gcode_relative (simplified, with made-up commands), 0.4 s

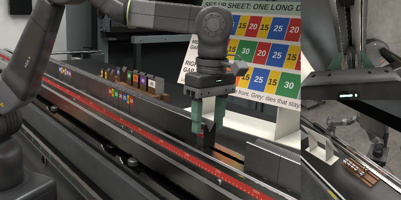R 170 -579 72, 0 0 -100, -90 43 0, 55. Base. Camera -598 -863 339, 84 47 -25, 50 -87 3

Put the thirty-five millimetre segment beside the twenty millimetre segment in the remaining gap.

G91 G1 X18.9 Y27.3 Z34.3
